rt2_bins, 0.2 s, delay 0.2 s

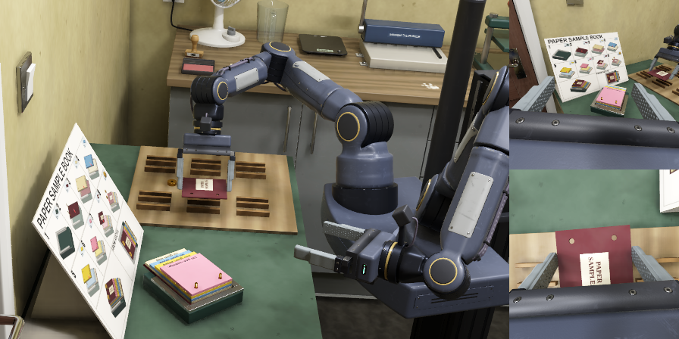R 443 -221 90, 10 40 -91, 97 -25 0, 104. L 405 325 271, 69 -72 -7, -72 -68 -10, 110. Base. Camera 920 1366 966, -32 -84 -44, -95 31 9

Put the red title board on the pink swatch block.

0 142 163 129 126 128 149 39 128 128 128 128 128 128 0 128 128 128
